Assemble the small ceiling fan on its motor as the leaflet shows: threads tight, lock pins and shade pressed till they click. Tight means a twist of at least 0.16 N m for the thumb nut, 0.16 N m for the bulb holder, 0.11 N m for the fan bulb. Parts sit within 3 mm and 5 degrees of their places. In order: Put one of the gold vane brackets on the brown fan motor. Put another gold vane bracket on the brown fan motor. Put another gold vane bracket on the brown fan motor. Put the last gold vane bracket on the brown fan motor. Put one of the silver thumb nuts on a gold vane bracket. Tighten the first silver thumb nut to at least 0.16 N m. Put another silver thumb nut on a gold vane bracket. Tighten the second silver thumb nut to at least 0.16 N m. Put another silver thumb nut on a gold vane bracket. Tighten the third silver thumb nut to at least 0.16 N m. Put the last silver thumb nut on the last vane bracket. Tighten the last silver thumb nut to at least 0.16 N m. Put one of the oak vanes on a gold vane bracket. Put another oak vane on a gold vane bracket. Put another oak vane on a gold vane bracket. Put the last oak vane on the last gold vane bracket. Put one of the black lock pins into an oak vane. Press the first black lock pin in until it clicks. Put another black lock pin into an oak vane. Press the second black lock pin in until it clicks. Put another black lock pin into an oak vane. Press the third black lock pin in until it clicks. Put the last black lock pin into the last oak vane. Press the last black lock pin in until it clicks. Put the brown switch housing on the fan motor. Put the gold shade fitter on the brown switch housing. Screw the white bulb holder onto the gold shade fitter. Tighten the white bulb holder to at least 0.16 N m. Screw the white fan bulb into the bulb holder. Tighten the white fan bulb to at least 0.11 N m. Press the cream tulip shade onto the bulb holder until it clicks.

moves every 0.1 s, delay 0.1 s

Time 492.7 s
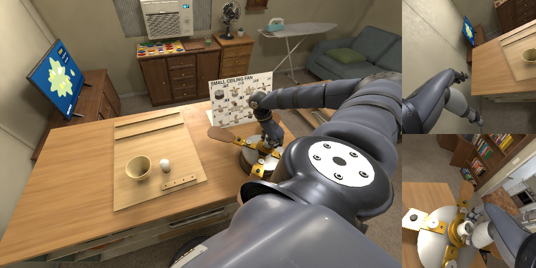C550 R578643358501600500573499432029t514524624i524568626m506568625r490542556l478542551e603555325 L384570240500600500565500424096t515512623i521394624m504394625r487393622l472396602e392547145 E460550

R500502500500547500500
R500502500500547500500
R501502500500548501500
R501502500500548501500
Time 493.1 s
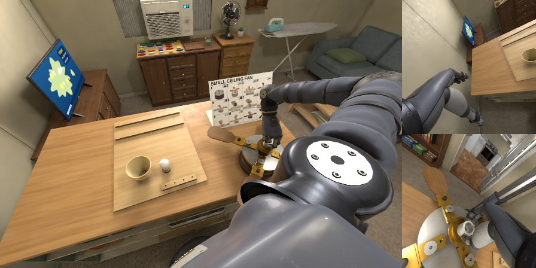C550 R578643357500600500512500401029t515524624i524568626m506568625r490542556l478542551e603555326 L384570240500600500565500424096t515512623i521394624m504394625r487393622l472396602e392547145 E460550

R501502500500548500500e513501484 Le499500501
R500502500500547500500
R500502500501547501500
R501502500501548500500e519500469
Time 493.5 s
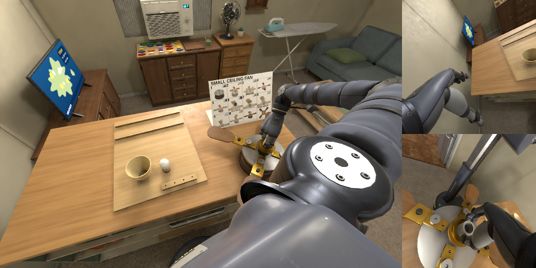C550 R578643358500600499444500417029t515524624i524568626m506568625r490542556l478542551e607554320 L384569240500600500565500424096t515512623i521394624m504394625r487393622l472396602e392547145 E460550

R501502500500548500500
R501502500501547501500e518500464
R501502500501547500500 Le499499500
R501502500501547500500
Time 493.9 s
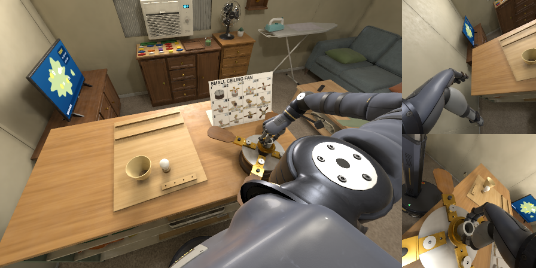C550 R578644358500600500403500474029t515524624i524568626m506568625r490542556l478542551e615554306 L384570240500600500565500424096t515512623i521394624m504394625r487393622l472396602e392547145 E460550

R501502500501547500500e512493463
R500502500501548500500t504516496i498490497m500492497
R500502500501545500500t503512497i498493498m500494498
R501502500501527501500t501504499i499498499m500498499
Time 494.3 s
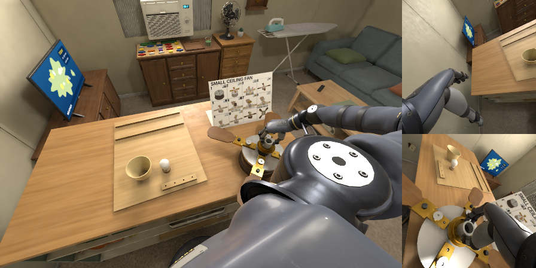C550 R578644358500600500410500544029t515524624i524568626m506568625r490542556l478542551e621550292 L384570240500600500565500424096t515512623i521394624m504394625r487393622l472396602e392547145 E460550

R501502500501509500500t499500500i500501500m500501500
R500502500500501500500t499498500i501502500m500502500
Rt499497500i500503500m500503500
Rt500496500i500504500m500504500
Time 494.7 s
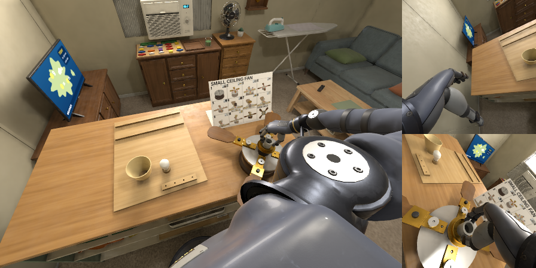C550 R578644358500600500418500557033t515522624i525570626m506570625r490542556l478542551e621546289 L384570240500600500565500424096t515512623i521394624m504394625r487393622l472396602e392547145 E460550

Rt500495500i500507500m500506500r500500503l501498502
Rt500497500i500505500r500499504l501498505
Rr500498507l500499504
Ri499500500r500500504l500499503
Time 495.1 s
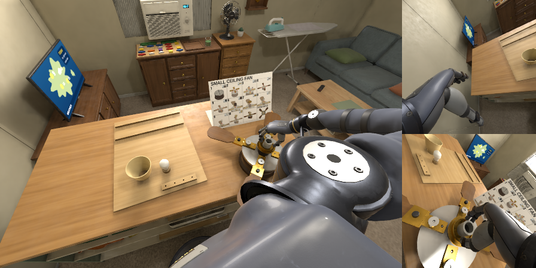C550 R578644358500600500418500557044t514517624i524576626m506576625r490542560l479540554e621546289 L384570240500600500565500424096t515512623i521394624m504394625r487393622l472396602e392547145 E460550

Rr500501503l500500502
Rr500500502
Rr500500502l501500502
hold
Rr500499501l500500502
R500501500500497500500r500499501l500500502
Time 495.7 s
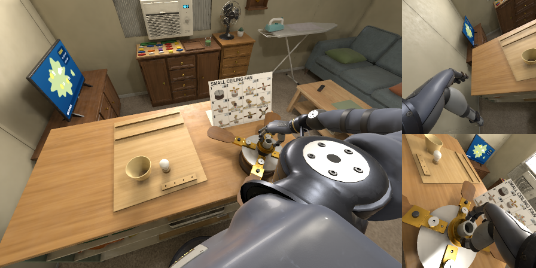C550 R578644358500600500418500557044t514517624i523576626m506576625r490541565l479539558e621546289 L384570240500600500565500424096t515512623i521394624m504394625r487393622l472396602e392547145 E460550

R500500499500479499500e500513503
R500500499500459499500r500500501
R500501500500449500500
R500501501499448500500e488513536
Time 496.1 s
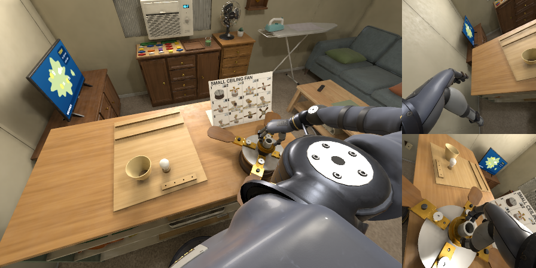C550 R578643358501600501404500529044t514517624i523576626m506576625r490540566l478539560e621551292 L384569240500600500565500424096t515512623i521394624m504394625r487393622l472396602e392547146 E460550

R500501501499448500500
R500501500500447500500
R500501499500447499500
R500501500499448499500
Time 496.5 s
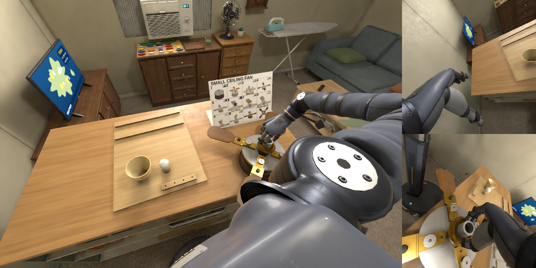C550 R578643357500600501412500453044t514517624i523576626m506576625r490541566l478539560e614554308 L384569240500600500565500424096t515512623i521394624m504394625r487393622l472396602e392547145 E460550

R500501500499448499500
R500501500499447499500
R500501500500447499500
R500501500500448500500
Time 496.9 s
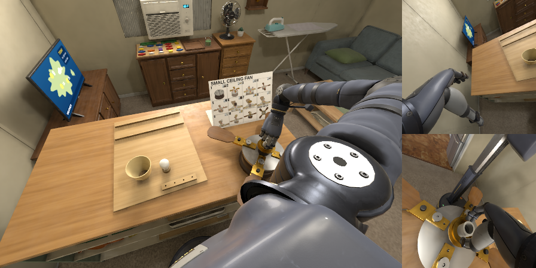C550 R578643357500600500470500405044t514517624i523576626m506576625r490541566l478539560e606554321 L384569240500600500565500424096t515512623i521394624m504394625r487393622l472396602e392547145 E460550

R500501500500448499500
R500501500500447499500
R500501500500448499500
R500502500500448499500
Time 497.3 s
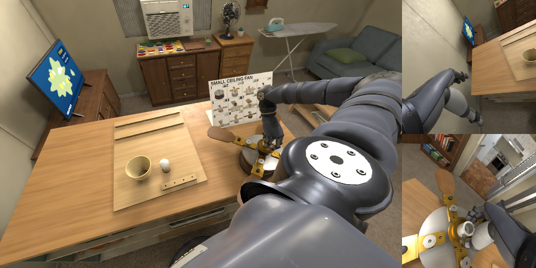C550 R579643357499600500547500412044t514517624i523576626m506576625r490541566l478539560e603554325 L384569240500600500565500424096t515512623i521394624m504394625r487393622l472396602e392547145 E460550

R500501500500448500500
R500501500500449500500e511500486 Le499500500
R500501500500449500500
R499501500501452500500t501504500i500495500m500496500
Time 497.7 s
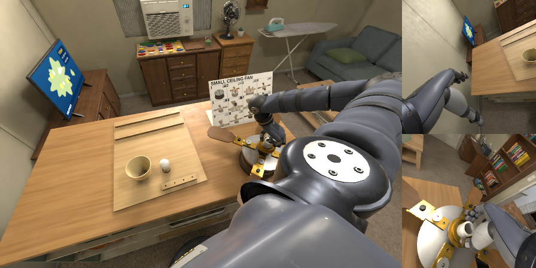C550 R579643357500600500595500470044t514517624i523576626m506576625r490541566l478539560e606554322 L384569240500600500565500424096t515512623i521394624m504394625r487393622l472396602e392547145 E460550

R500501499501470499500t501505500m500495500
R500501500500489499500i500495500m500495500
R500501501t500504500i500494500m500495500
Rt500499500i500495500m500495500
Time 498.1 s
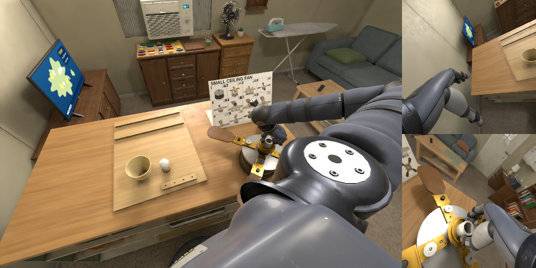C550 R578643358500600500599500517036t515521624i523571626m506572625r490541566l478539560e609553317 L384569240500600500565500424096t515512623i521394624m504394625r487393622l472396602e392547146 E460550

Ri500494500m500495500
Rt500503499i500498499m500499499
Rt501511498i499495498m500497498r500500498l501500498
Rt501517497i499493498m500494498r500500497
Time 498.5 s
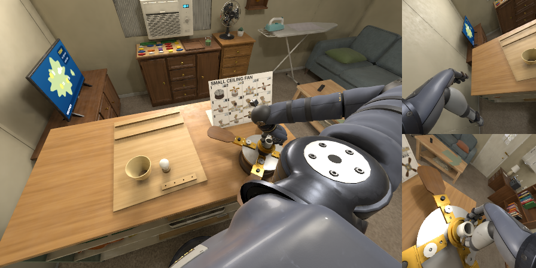C550 R579643357501600500599500516033t515520624i524568626m506568625r490541566l478539560e609553317 L384569240500600500565500424096t515512623i521394624m504394625r487393622l472396602e392547145 E460550

Rt501518497i499491498m500493498l501500497
R500501500500504500500i499490498m500492498r500500497
R501501500500522501500r500500497l501500497
R501502500500541501500t502516496
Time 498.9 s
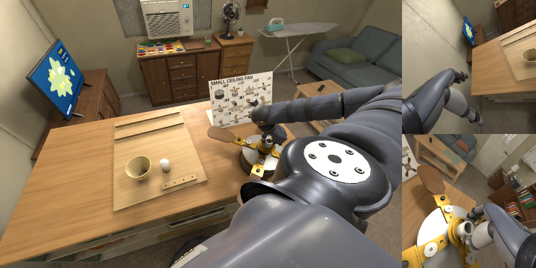C550 R579643357500600500599500514030t515523624i524568625m506568625r490540563l479539557e609553317 L384569240500600500565500424096t515512623i521394624m504394625r487393622l472396602e392547145 E460550

R500502500500550500500r500500497l500500498
R500501499500552499500t503517496l500500498
R500502499500552500500
R501502499500552500500r500501497l500501498
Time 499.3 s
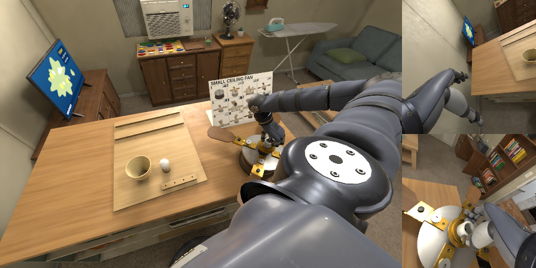C550 R579643357500600500585500448030t514523624i524567626m507568625r490540560l479539554e604554324 L384569240500600500565500424096t515512623i521394624m504394625r487393622l472396602e392547145 E460550

R500501500500552501500
R500502500499552501500
R501502500500552501500r500501499l500501499
R501501500500552500500e510500487 Le499500501
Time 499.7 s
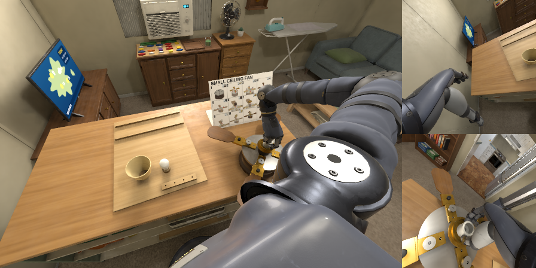C550 R578643357500600500524500403030t514523624i524567626m507568625r490541557l478540552e603554325 L384569240500600500565500424096t515512623i521394624m504394625r487393622l472396602e392547145 E460550

R501502500500552500500
R500502500500551501500r499501499l500501499e517501477 Le499500500
R501502500501551500500
R501502500501552500500
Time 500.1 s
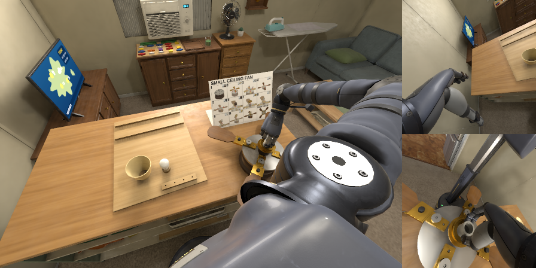C550 R578643357500600500449500414030t514523624i524567626m506568625r490542556l478541551e608554319 L384569240500600500565500424096t515512623i521394624m504394625r487393622l472396602e392547145 E460550

R501502499501552500500e521499460
R501502500501552501500
R501502500501552501500e517498457
R501502499501552500500 Le498500500
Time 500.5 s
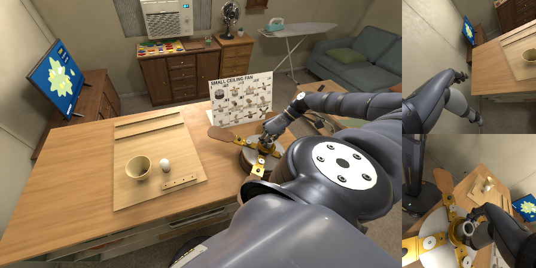C550 R578643358500600500403500475030t514523624i524567626m507568625r489542556l478542551e617553304 L384569240500600500565500424096t515512623i521394624m504394625r487393622l472396602e392547145 E460550

R501502499501552500500
R501501499501548500500t503513497i499493498m499494498
R501501499501530500500t501504499i500498499m500498499
R501501499501511500500t500499500i500501500m500501500 L500501501
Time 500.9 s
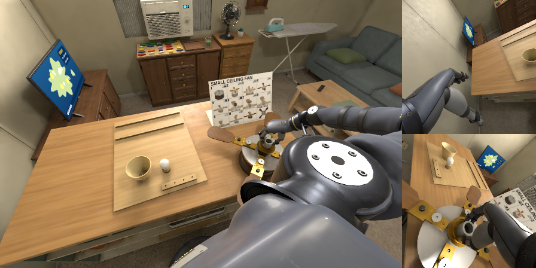C550 R578644358500600499413500549030t515523624i524567626m506568625r489542556l478542551e621548290 L384570240500600500565500424096t515512623i521394624m504394625r487393622l472396602e392548145 E460550

Rt500497500i500502500m500502500
Rt500497500i500503500m500503500
Rt500496500i500504500m500504500
Rt500496500i499508500m500506500r500500503l501498503 L500501499
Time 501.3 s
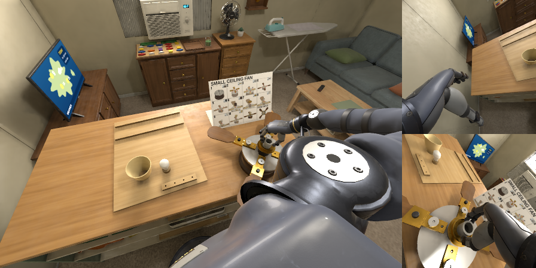C550 R578644358500600500418500557035t514520624i524570626m506571625r489542556l478542551e621546289 L384570240500600500565500424096t515512623i521394624m504394625r487393622l472396602e392548145 E460550

R499501500i499506500m500504500r500499504l500499503
Rt501499500i500503500r500498507l501498506
Rr500500504l500499503
Ri500499500r500500504
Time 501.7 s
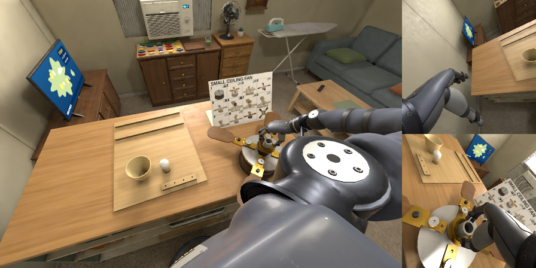C550 R578644358500600500418500557045t514517624i524577626m506576625r490541560l478540554e621546289 L384570240500600500565500424096t515512623i521394624m504394625r487393622l472396602e392547145 E460550

Rl500500502
Rr500500502
Rr500500502
Rl501500501
R500502500500496500500r500499501l501500501
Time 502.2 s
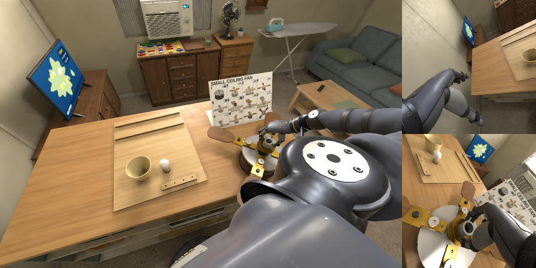C550 R578644358500600500418500557044t515517624i524576626m506576625r490541565l478540558e621546289 L384570240500600500565500424096t515512623i521394624m504394625r487393622l472396602e392547145 E460550

R500502500499478500500e500517505
R499502500499459499500l500500501
R500502500500450500500
R500502500500448500500e488512537
